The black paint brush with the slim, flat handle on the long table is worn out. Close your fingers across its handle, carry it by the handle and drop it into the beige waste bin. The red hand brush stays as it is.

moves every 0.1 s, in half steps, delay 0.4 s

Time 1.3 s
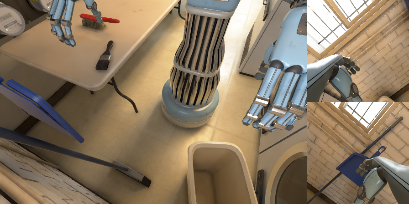C554 R444561362500600500456500410108t516523626i525655627m507655627r489656622l472656603e436520468 L549565299500600500544500590108t516477626i525345627m506345627r489344622l472344603e615569363

hold
R500506500 L500506500
R500520500e500532497 L500520500e501518499
R500538500e498556496 L500538500e501536496
R500550500e498566496 L500550500e501548496
R500550500500500500500e498564496 L500552500e503550497
R500548500e498560496 L501550501500500500500e501548496
R500544500e498552496 L500542500e500544492
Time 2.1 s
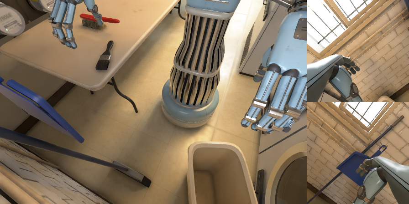C554 R444564362500600500456500410108t516523626i525655627m507655627r489656622l472656603e436522468 L549569299500600500544500590108t516477626i525345627m506345627r489344622l472344603e615570363

R500540500e497550497 L500540500e500544492
R501538501e497550497 L501538501e500544492
R501526501e496546496 L501526501e498538485
R501510501e497532497 Le498520485
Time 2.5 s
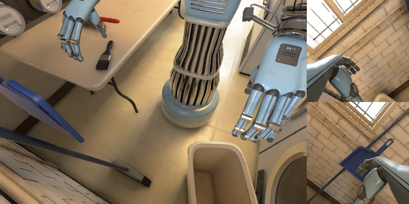C554 R444575362500600500456500410108t516523626i525655627m507655627r489656622l472656603e436536468 L549580299500600500544500590108t516477626i525345627m506345627r489344622l472344603e616581362

hold
L501496501
hold
hold
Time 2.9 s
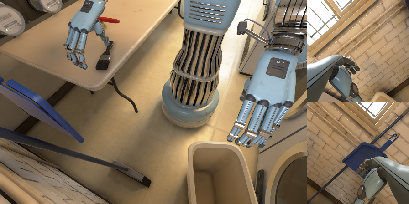C554 R444582362500600500456500410108t516523626i525655627m507655627r489656622l472656603e435547467 L549587299500600500544500590108t516477626i525345627m506345627r489344622l472344603e616591360

L489502520t500497500i500504500m500504500r500503500l500502502
L477502545t500492502i500512500m500512500r500512500l500509503
L463504569t500490502i500512500m500512500r500512500l500509503
L451504585t500490500i500512500m500512500r500512500l500512500
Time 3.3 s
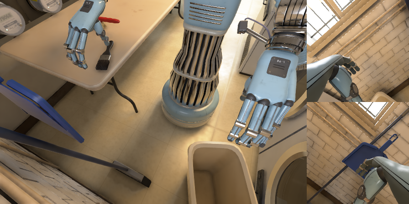C554 R444582362500600500456500410108t516523626i525655627m507655627r489656622l472656603e435549467 L549586299500600500544500590108t516477626i525345627m506345627r489344622l472344603e615591359

L445504591t500487500i500512500m500512500r500512500l500511499
L442506591i500511500m500511500r500511500l500510499
L439506591500506500500i500505500m500505500r500505500l500504499
L438506590500512500500t500495499i500503500m500503500r500503500l500502500
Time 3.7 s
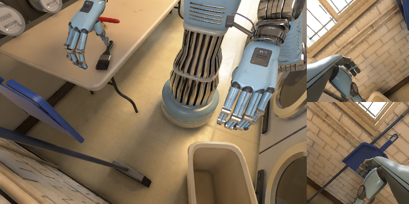C554 R444582362500600500456500410108t516523626i525655627m507655627r489656622l472656603e435549467 L543587310500600500543500590096t516469628i525357627m506357627r489356622l472354607e613593361

L437508588503518500500i500501500
L434508586503522500500t500497500
L435510584501526499500t500497500
L433510583500528500500t500500499
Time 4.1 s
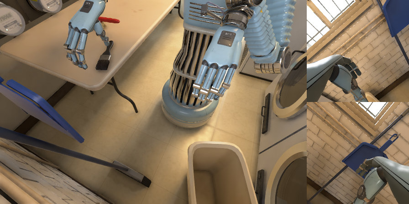C554 R444582362500600500456500410108t516523626i525655627m507655627r489656622l472656603e435549467 L530588330500600499546501589074t516458628i525368627m506368627r489367622l472365606e602597363

L432510582501530501500t500499500i500502500m500501500
L431510583501530501500t500498500i500501500m501500500e458502513
L429510582501530501500i500499500m501500500e460490496
L429512579501532501500i500499500m500499500e463480484
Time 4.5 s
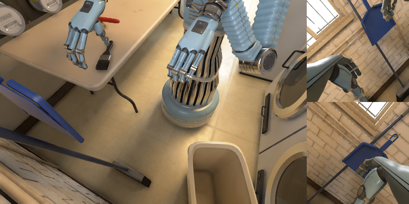C554 R444582362500600500456500410108t516523626i525655627m507655627r489656622l472656603e435549467 L516590349501600499560500580069t516455628i525369627m506369627r489368622l472366606e590599365

L428514577503534500500m499500500e464468472
L426514579503534500500e460454460
L426514576501532501500e456444456
L426514573501532501500e451444462
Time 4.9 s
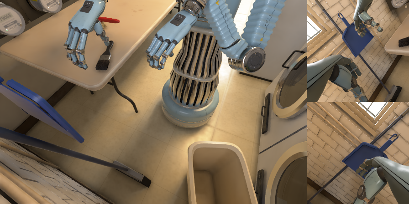C554 R444582362500600500456500410108t516523626i525655627m507655627r489656622l472656603e435549467 L501593367500600499576500565067t516453628i525369627m507369627r489368622l472366606e581598367

L426516573501532501500e450460486
L423516573503532503500e449480510
L422516572503530503500e450490524
L420518571501530501500e449490529
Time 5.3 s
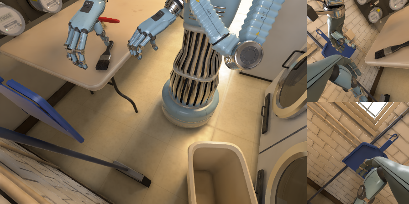C554 R444582362500600500456500410108t516523626i525655627m507655627r489656622l472656603e435549467 L485596384501600499590500544067t516453628i525369627m506369627r489368622l472366606e571589360

L420518571501530501500e449488531
L422520569503528503500e446474523
L419522566503526503500e438448511
L419524564503522503500e434428509
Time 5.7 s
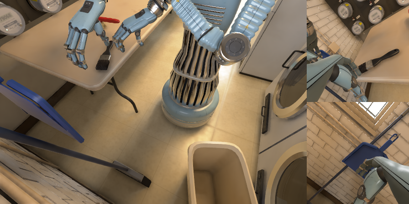C554 R444582362500600500456500410108t516523626i525655627m507655627r489656622l472656603e435549467 L468600400501600499597499522067t516453628i525369627m506369627r489368622l472366606e559583360

L424524558503516503500e434426518
L432524549502510504500e440434526
L449518531e456450527
L468510517e472466518
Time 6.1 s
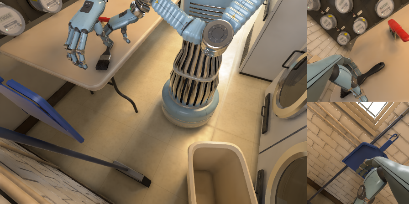C554 R444582362500600500456500410108t516523626i525655627m507655627r489656622l472656603e435549467 L450605415501600500600499502067t516453628i525369627m506369627r489368622l472366606e546576366

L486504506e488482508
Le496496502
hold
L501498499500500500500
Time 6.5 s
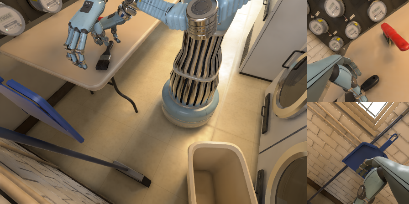C554 R444582362500600500456500410108t516523626i525655627m507655627r489656622l472656603e435549467 L438610424501600499600499495067t516453628i525369627m506369627r489368622l472366606e533561371

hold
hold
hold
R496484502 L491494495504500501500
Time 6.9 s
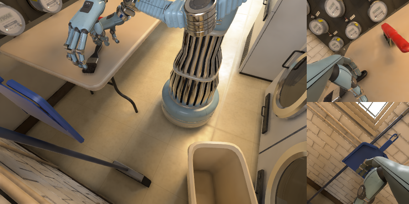C554 R444582362500600500456500410108t516523626i525655627m507655627r489656622l472656603e435549467 L436611425500600500600500495067t516453628i525369627m506369627r489368622l472366606e531559372

R490466502 L480490489506500503500e496484499
R485448502 L463488481511500505500e490466496
R480436501 L448488473517500508500e487460499
R480434501 L442492468522498509500e486464503
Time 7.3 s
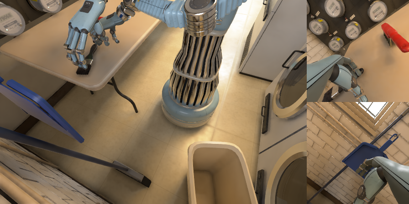C554 R444582362500600500456501410108t516523626i525655627m507655627r489656622l472656603e435549467 L436610425500600500600500495067t516453628i525369627m506369627r489368622l472366606e531559372

R482440502 L445498471520498508500e485478513
R486458500 L460502479514500505500
R492474500 L474502487509500505500
R497486500 L489500495
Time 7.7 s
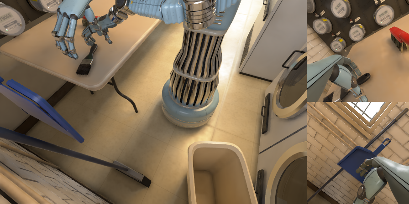C554 R440570362500600500456500410108t516523626i525655627m507655627r489656622l472656603e434542467 L427608421496599510600505495067t516453628i525369627m506369627r489368622l472366606e529553372

hold
L500500500
L500500500
Lt500495500i500505500m500505500r500505500l500505500
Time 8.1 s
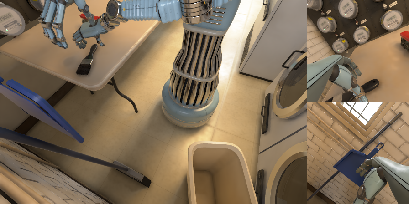C554 R437562362500600500456500410108t516523626i525655627m507655627r489656622l472656603e434537467 L419609417492598520600509496067t516453628i525369627m506369627r489368622l472366606e527550374

L499502499
L497508497t499500500i500501500m501500500
L497510497501500501500t500497500i500502500m500501500
L498508496t500501500i500501500m501500500
L498508496501500501500t500496500i500503500m500502500
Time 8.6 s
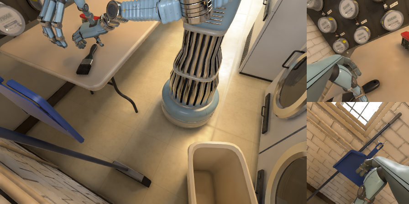C554 R437562362500600500456500410108t516523626i525655627m507655627r489656622l472656603e434537467 L419609417492598520600509496065t516452628i525370627m506370627r489370622l472367606e527551375

L497510497t500494500i500504500m500503500
L497510497t500493500i500505500
L500510500t500501500i500499500m499500500
L500510500i500497500m500499500
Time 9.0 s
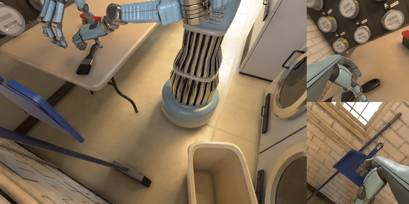C554 R437562362500600500456500410108t516523626i525655627m507655627r489656622l472656603e434537467 L418610416492598520599509496060t516449628i525373627m506373627r489373622l472371606e527552375

L500510500501498501500
L501510499
L503510500500500500500
L500510500
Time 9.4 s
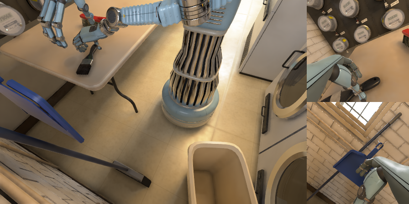C554 R437562362500600500456500410108t516523626i525655627m507655627r489656622l472656603e434537467 L417613416491597521599510496051t516444628i525378627m506375627r489373622l472371606e526553377

L499510501
L501510501e503516506
L503510500e506520505
L501512499e504518507
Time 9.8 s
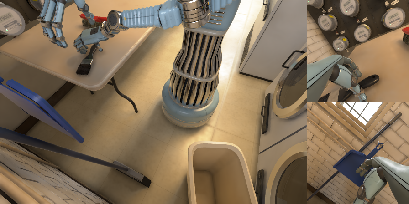C554 R437562362500600500456500410108t516523626i525655627m507655627r489656622l472656603e434537467 L417615416491597521599510497056t516447628i525375627m507374627r489373622l472371606e527555377

L500498500t500501500e499498499
hold
Lt500502500
hold
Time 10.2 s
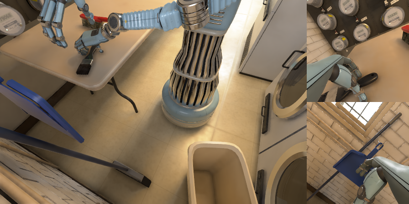C554 R437562362500600500456500410108t516523626i525655627m507655627r489656622l472656603e434537467 L417617416491597521599510497056t516447628i525375627m507374627r489373622l472371606e527558379

hold
hold
hold
hold
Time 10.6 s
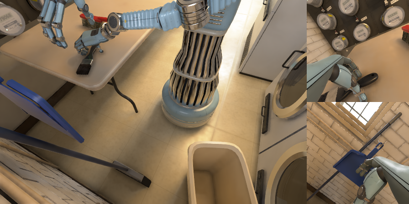C554 R437562362500600500456500410108t516523626i525655627m507655627r489656622l472656603e434537467 L417617416491597521599510497056t516447628i525375627m507374627r489373622l472371606e527557378

hold
Lt500496499i500505500m500505500r500505500l500505500
Lt500496500
Lt500495500i500505500m500505500r500505500l500505500
Lt500495500i500505500m500505500r500505500l500505500
Li500505500m500505500r500505500l500505500
Lt500496499i500505500m500505500r500505500l500505500
Lt500496499i500505500m500505500r500505500l500505500
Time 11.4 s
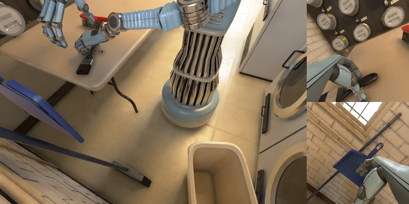C554 R437562362500600500456500410108t516523626i525655627m507655627r489656622l472656603e434537467 L417617416491597521599510497050t516445628i525378627m507378627r489377622l472375606e527557378

Lt500496499i500505500m500505500r500505500l500505500
Lt500495499i500505500m500505500r500505500l500505500
Lt500495499i500505500m500505500r500505500l500505500
Lt500495502i500505500m500505500r500505500l500505500
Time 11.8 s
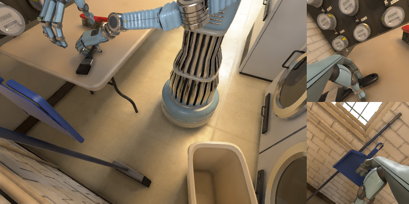C554 R437562362500600500456500410108t516523626i525655627m507655627r489656622l472656603e434537467 L417617416491597521599510497040t516440627i525384627m507384627r489383622l472381606e527557378

Lt500495500i500505500m500505500r500505500l500505500
Lt500498501i501500500m500501500r499500500l500505500
Lt500492497i500503499m500501499r500501500
Lt501485496i499507498m500503498r500502499
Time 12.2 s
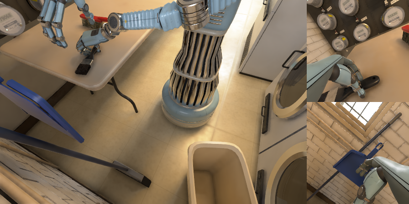C554 R437562362500600500456500410108t516523626i525655627m507655627r489656622l472656603e434537467 L417617416491597521599510497027t516433626i525390627m507390627r489389622l472387606e527557378

Lt501480494i498512497m500506498
Lt501482496r500503499
Lm500507498
hold
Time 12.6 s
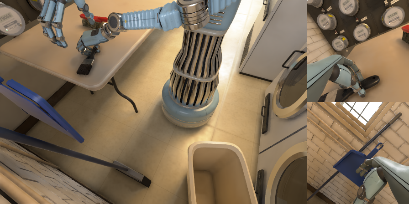C554 R437562362500600500456500410108t516523626i525655627m507655627r489656622l472656603e434537467 L417617416491597521599510497023t516431628i525392627m507392627r488391623l472393606e527557378

Lr500503500
L501502499
hold
hold
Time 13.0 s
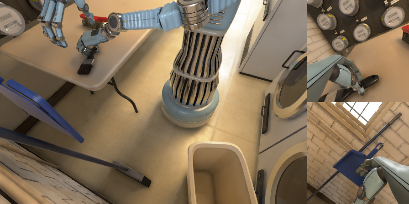C554 R437562362500600500456500410108t516523626i525655627m507655627r489656622l472656603e434537467 L417617416491597521599510497019t517428628i525393627m507391627r489391622l472394606e527557378

L500504500
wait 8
L501498499
L501488499
L504470498
L508452497e500462473
L515444490e504450463
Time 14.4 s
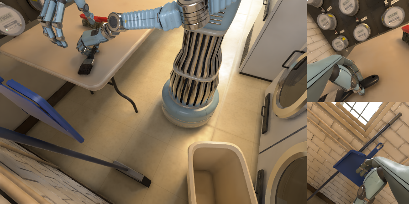C554 R437562362500600500456500410108t516523626i525655627m507655627r489656622l472656603e434537467 L417617416491597521599510497020t517428628i525393627m507391627r489392622l472394606e527557378

L525448482e513454454
L526458481e516460457
L523474484e513470468
L515488490e509480481
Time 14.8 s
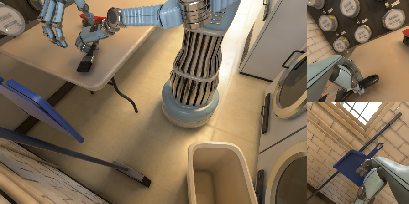C554 R437562362500600500456500410108t516523626i525655627m507655627r489656622l472656603e434537467 L418611415491597521599510497020t517428628i525393627m507391627r489392623l472394606e527553375

L508496497
hold
hold
hold
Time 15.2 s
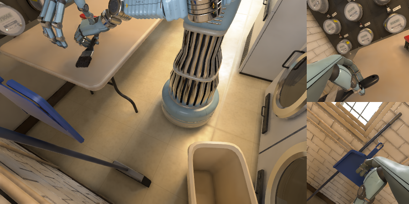C554 R437562362500600500456500410108t516523626i525655627m507655627r489656622l472656603e434537467 L423602411491597521599510497020t517428628i525393627m507391627r489392623l472394606e530545366

L515500487
L532500472499498499500
L554502451497494497500
L572504441497494497500
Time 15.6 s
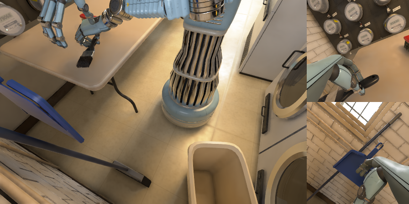C554 R437562362500600500456500410108t516523626i525655627m507655627r489656622l472656603e434537467 L424602411491597521599510497020t517428628i525393627m507391627r489392623l472394606e531544365

L578508434497494497500e570506434
L578512431497492497500e570502440
L580516432496492496500e572502447
L580518432496492496500e575504452
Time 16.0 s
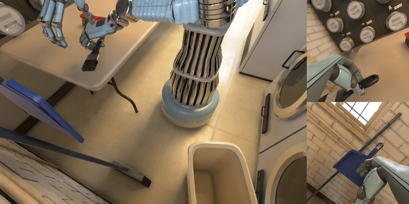C554 R437562362500600500456500410108t516523626i525655627m507655627r489656622l472656603e434537467 L432602403491598519600509500020t517428628i525393627m507391627r489392623l472394606e536545358

L578520431496490496500t500483494i499512498r500503499e575504458
L577524432494490495500e575504463
L577526432494490495500e575502469
L577528432496490496500
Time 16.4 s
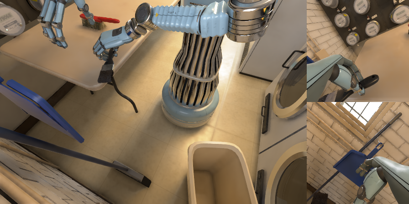C554 R437562362501600500456500410108t516523626i525655627m507655627r489656622l472656603e434537467 L449605388491598516600508506020t517428628i525393627m507391627r489392623l472394606e552547345

L577532432497490494500
L574534432496490493500
L573534434494490495500
L573536437494490495500e570500492
